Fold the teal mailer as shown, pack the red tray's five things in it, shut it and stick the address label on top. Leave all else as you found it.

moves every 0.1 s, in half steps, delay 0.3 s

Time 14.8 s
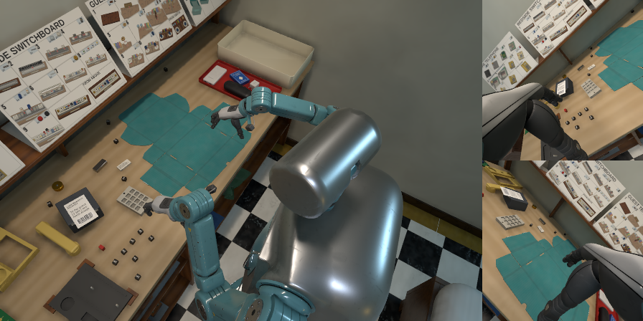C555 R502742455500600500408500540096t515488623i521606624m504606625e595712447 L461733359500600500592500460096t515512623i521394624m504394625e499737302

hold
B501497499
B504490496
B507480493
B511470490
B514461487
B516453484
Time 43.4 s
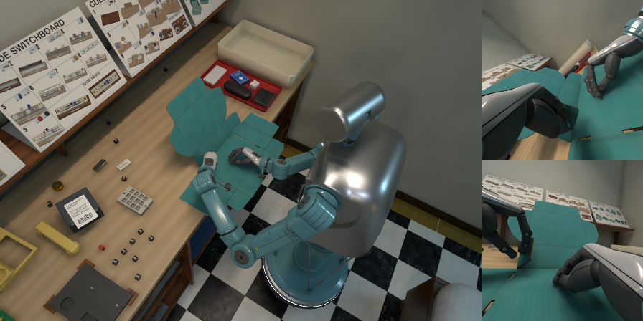C555 R509801461422563499461453579000t512553620i521544623m510559627e616800481 L488790449493591540489539409004t515463624i521444625m504444625e524786355

L492520538496526521500
L494510517498512508500m499499500
hold
hold
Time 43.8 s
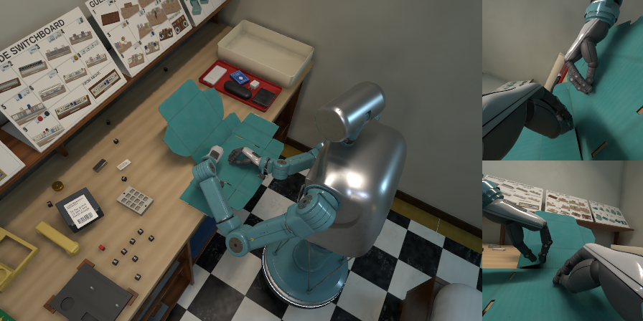C555 R509801461422563499461453579000t512553619i521544623m510559627e616800481 L489793459482589543455531416004t515463624i521444625m504444625e519783364

hold
hold
hold
Lm501500500
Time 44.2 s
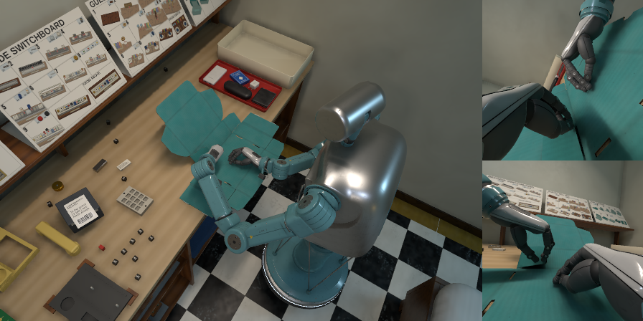C555 R509801461422563499461453579000t512553619i521544623m510559627e616800481 L488794461481588543450529418004t515463624i521444625m503444625e518782366

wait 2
L503482472505480487500
L503462445508460471500
L493452438503454459500
R496514498498498495500 L484450444498456452500
R497496501504490493500 L474444451495456448500e492490485
R497476505509478491500 L470442453494458450500
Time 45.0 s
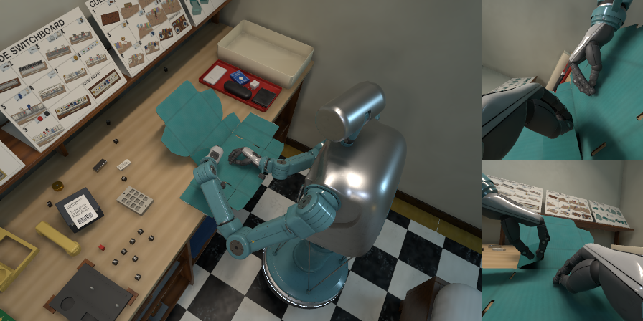C555 R509801461422563499461453579000t512553619i521544623m510559627e616800481 L489791457482589543461534414004t515463624i521444625m504444625e521784360

R497472514520460488500 L483450458494476463500
R500480522531444484500e496460622 L506464462495496484500
R498488526536432482500e490434647 L535488471495522509500
R498490526539428482500e482410648 L558510474493544530500
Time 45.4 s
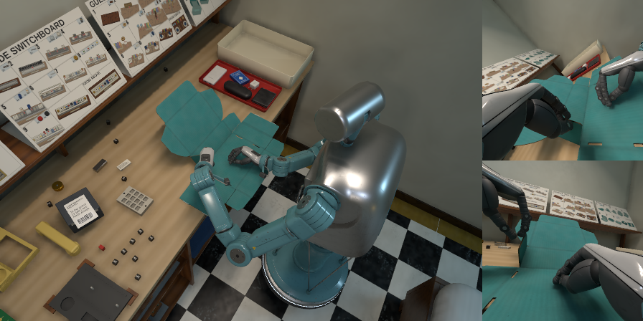C555 R509799461425566495453452574000t512553620i521543622m510558627e615799485 L485778444504592538510538408004t515463624i521444625m504444625e519782355

R499490524539426482500e473388637 L570518473493554539500
R499490524537428481500e465370621 L573520472492556541500
R499490524537432481500 L569520475493554539500
R497490523534434482500 L566520477493550535500
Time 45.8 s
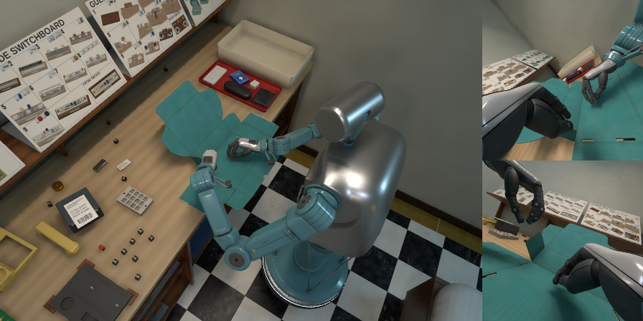C555 R509796466440578482421446530000t512553620i521543622m510558627e613787513 L491775436505594534496534406004t515463624i521444625m504444625e518779350

R496492521529444483500 L555518481494540529500
R498492517522456487500 L547516488496530521500
R500494513520462488500 L539514493497524514500
R499496511519464489500 L537514494497522514500
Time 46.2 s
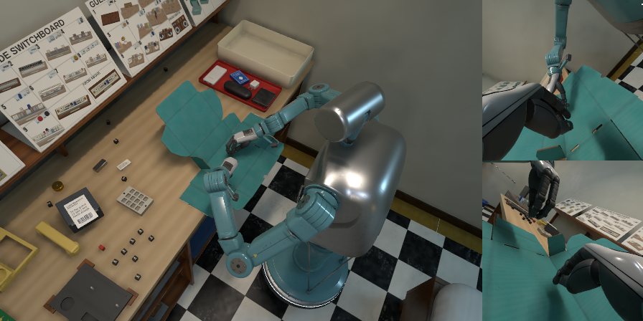C555 R509795470461590480414457473000t512553620i521543622m510558627e604758534 L506779430489595530452522415004t515463624i521444625m504444625e520779344

R495496513521466490500e457412487 L543518500496518512500
R495496513521466490500e472462488 L551522506498516508500
R500498509519466489500e483510489 L554524512499514506500
R502502505516466490500e486524488 L558528514496512507500
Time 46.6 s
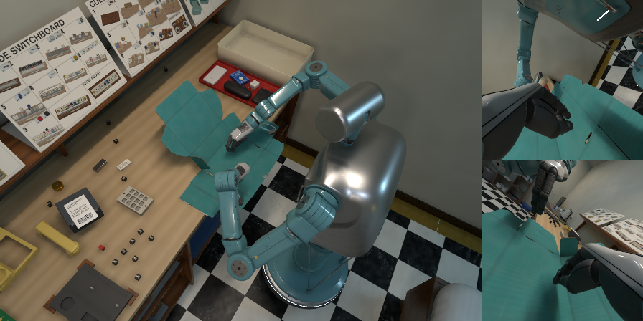C555 R510794473473595485422469445000t512553620i521543622m510558627e594734536 L514781429483593531435513425004t515463624i521444625m504444625e521779342

R502516505515468492500 L574536518496514507500e524526523
R502538505513474493500 L593546525497516505500
R500544504509484496500 L594552532499514506500
R499538502 L586554535503512511500
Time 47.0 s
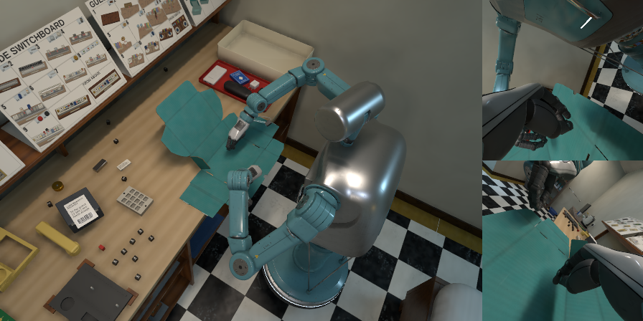C555 R509794476484598494440485422000t512553620i521543622m510558627e590731534 L526787431479593531426506433004t515463624i521444625m504444625e524782344

R500524500 L563558535515510514500
L535564536527508518500
L508564533530506520500
L487560525528504519500
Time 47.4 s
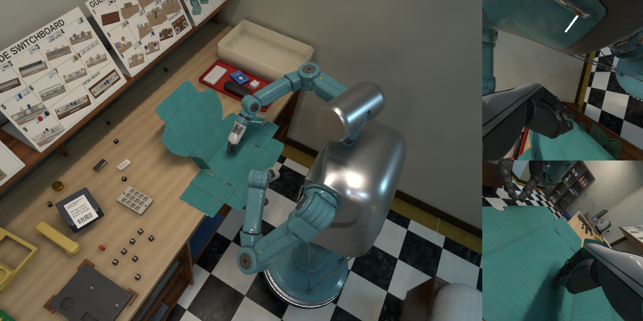C555 R509800477487599499450492414000t512552620i521543622m510557627e587736531 L546798437476591533419500441004t515463624i521444625m504444625e532790350

L469554518527500518500
L457546514526500515500
L467530508517500511500
hold
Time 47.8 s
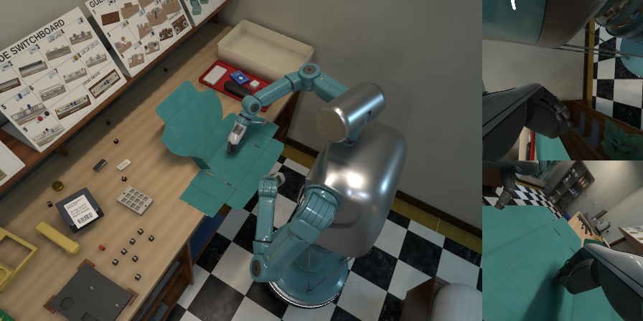C555 R509800477486599499450492414000t512552620i521543622m510557626e587736531 L549811445466579551416500445004t515463624i521444625m504444625e542793342

hold
L496500500
L497498501498500499500
L503472499488498492500e498508521
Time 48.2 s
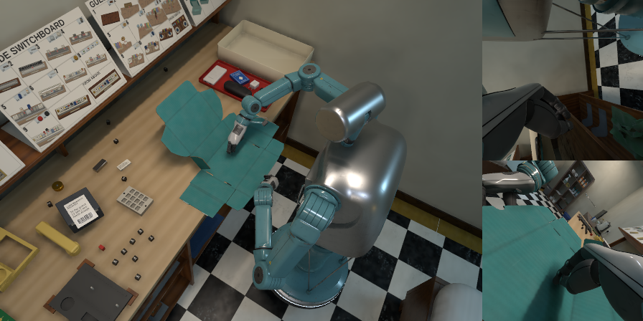C555 R509800477486599499450492414000t512552620i521543622m510557626e587736531 L544817447460569560416500445004t515463624i521444625m504444625e543791336

L509442496477494484500
L506428496471492478500
L494426499467492476500
L480428503469492477500t498500500
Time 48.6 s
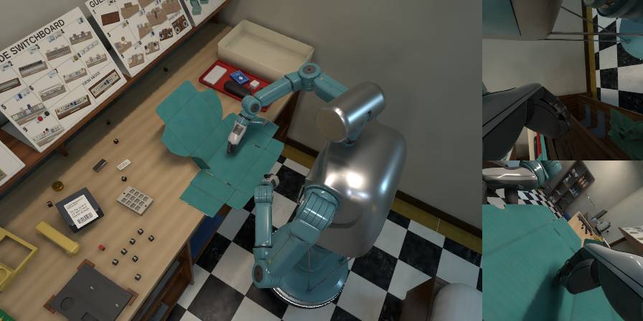C555 R509800477486599499450492414000t512552620i521543622m510557626e587736531 L544813446463574556417500444004t516463624i521444625m504444625e543792338

L467428508473492482500t496500500
L454436510479492485500
L445446510486490488500t495502500
L437460513492488494500t495503501
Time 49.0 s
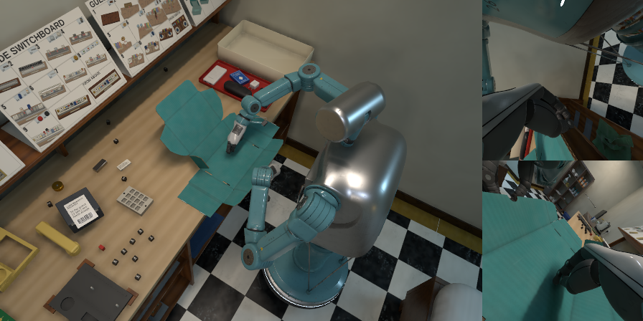C555 R509800477486599499450492414000t512552620i521543622m509557626e587736531 L544800445472588538420501440003t518462624i521444625m504444625e534792354

L429474515496486498500t495504501e475480523
L428490517498484499500t497503501
L432502519500482500500t501500500m499505498
L440510516500484500500t502499500m499506498
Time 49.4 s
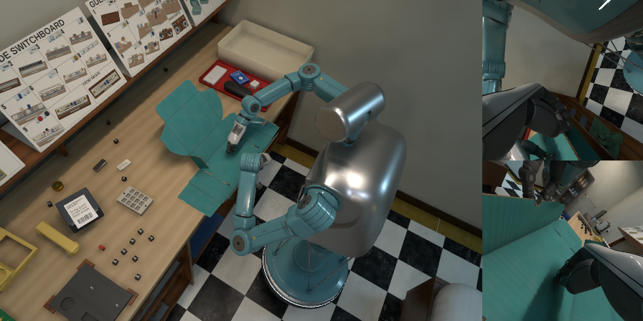C555 R509800477486599499450491414000t512552620i521543622m509557626e587736531 L533788447477594526425500433005t514462624i521444625m505440627e523786365

L453514512499488502500m499506498
L470512507
L485506503502496501500t501500500m500503499
hold
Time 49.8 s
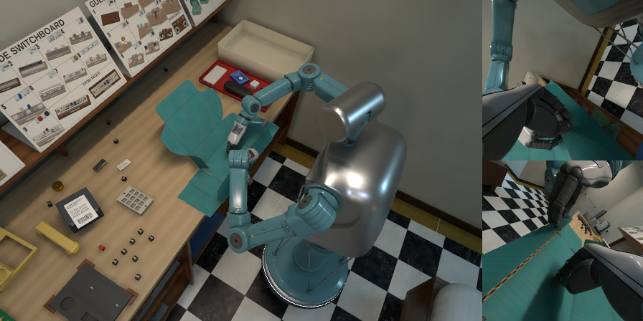C555 R509800477486599499450491414000t512552620i521543622m509557626e587736531 L522788450476594523432501426005t514463625i521444625m504442626e521784367

hold
hold
Lm501500500
hold
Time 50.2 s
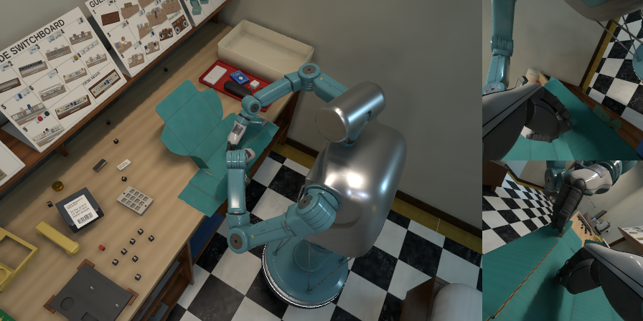C555 R509800477486599499450491414000t512552620i521543622m509557626e587736531 L518789450474594523435501424003t515463625i521444625m504446624e521784367

Lm500499501
Lm500498501
hold
Lm500498501
Lm500497502
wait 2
L531494491498510499500m499496502
L563486483498518499500
L569494479500518500500
L556508475502514496500
L518522451508504488500e533522436
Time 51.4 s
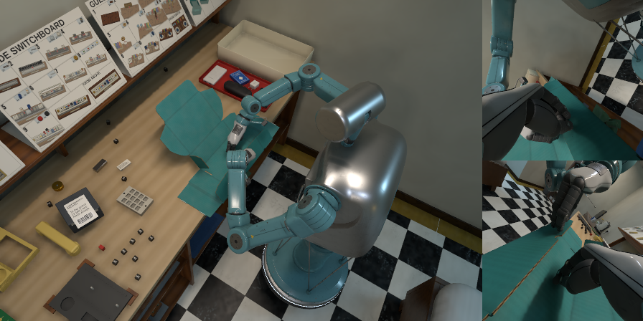C555 R509800477486599499450492414000t512552620i521543622m509557626e587736531 L521788450475594523433500426003t515463625i521444625m504444625e521784366

L481530427512494481500m500501500e546520393
L465536415515490479500m501502499e553508374
L461536413515488479500e558496377
L461536413514488478500e561488390
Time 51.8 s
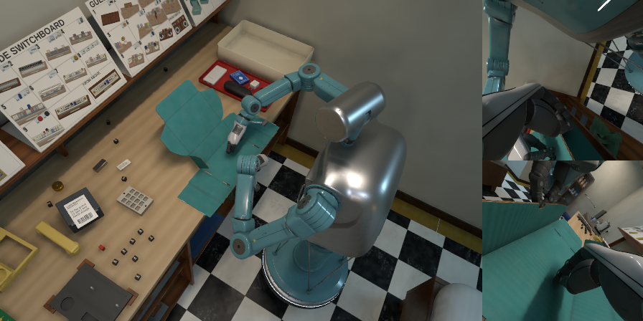C555 R509800477486599498450491414000t512553620i521543622m509557626e587736531 L532788445478594527426502433005t515463625i521444625m504442626e525787359

L461536415514488478500e563484408
L461538415515488479500e562484426
L463534418515488480500e555488445
L476522450508492488500e531494471
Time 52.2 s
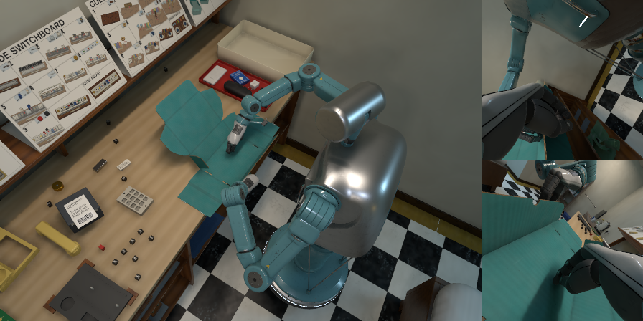C555 R509800477486599499450491414000t512553620i521543622m509557626e587736531 L524796424493592538435524428004t515463625i521444625m504443626e537787333

Le508498493
L497502501498500499500
hold
L495500502
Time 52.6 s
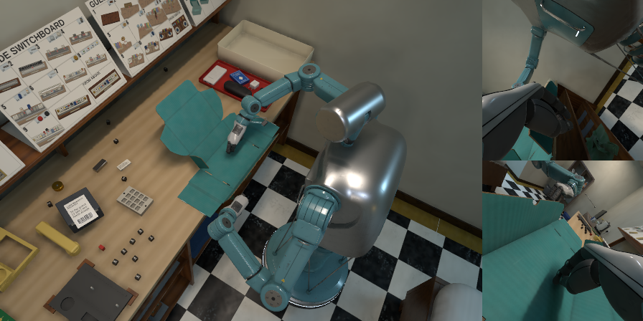C555 R509800477486599499450491414000t512553620i521543622m509557626e587737531 L518802409501588547445539427004t515463625i521444625m505443626e549784321

L470498510499504497500
L445494515500506496500
L435486521501504494500
L438478524500502491500
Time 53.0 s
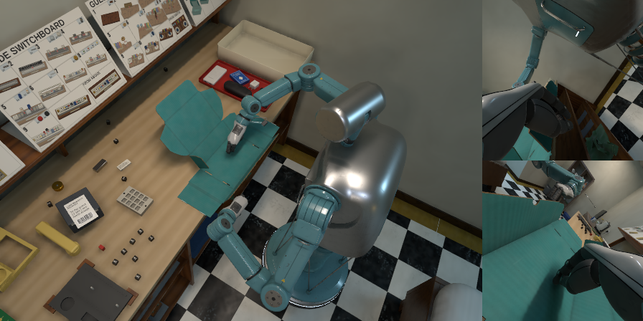C555 R509800477486599499450491414000t512553620i521543622m509557626e587736531 L517803408502588547445540427004t515463625i521444625m505443626e548784321

L445474537499500488500
L453474548499500488500m499500500
L468476558497500489500
L481480564495500488500
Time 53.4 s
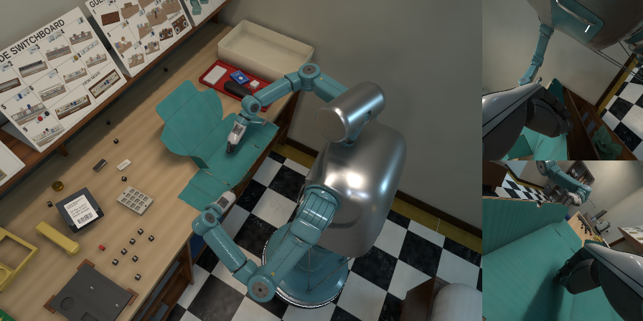C555 R509800477486599499450492414000t512553620i521543622m509557626e587736531 L507800411507588547444542428004t515463625i521444625m505443626e536783329

L494484569493498487500
L506488571489498486500
L519494568482500482500
L531500563475500478500
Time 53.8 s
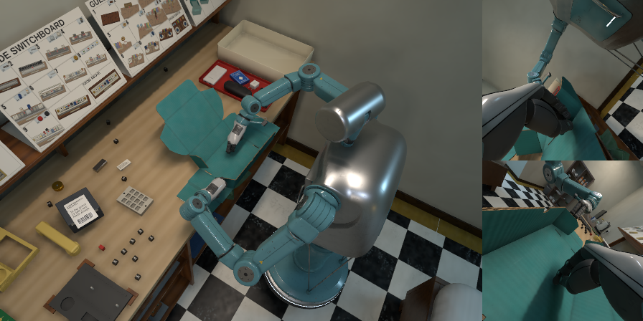C555 R509800477486599499450492414000t512553620i521543622m509557626e587736531 L498794424516588545448546428004t515463625i521444625m504444625e525782341

L542506553471500478500
L548510543468502479500
L547512531471502483500
L542512519478502486500i500498501
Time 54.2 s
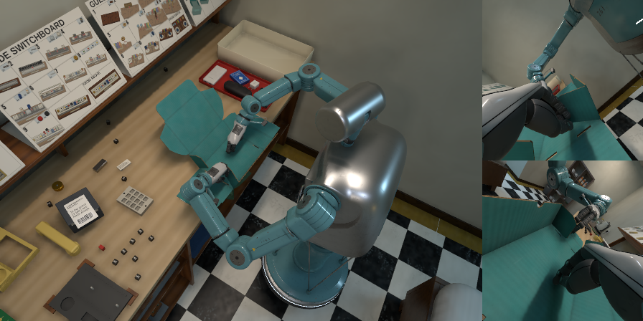C555 R509800477486599499450492414000t512553620i521543622m509557626e587736531 L503793438528590533454543422003t515463625i521445625m504444625e519781354

L525510508486502493500
hold
hold
Li500499500
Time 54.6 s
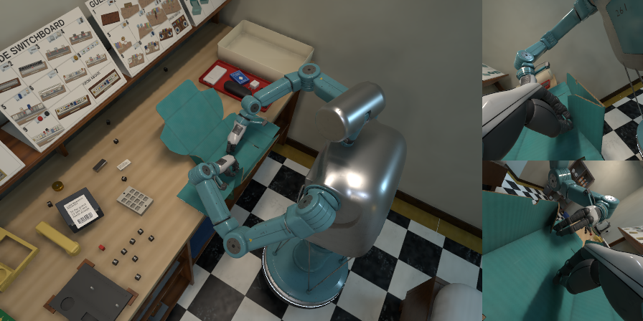C555 R509800477486599499450492414000t512553620i521543622m509557626e587736531 L513795444540591513458531415004t515463625i521445625m504444625e517781362

L499500502
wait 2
Li501500500
Li501500499
hold
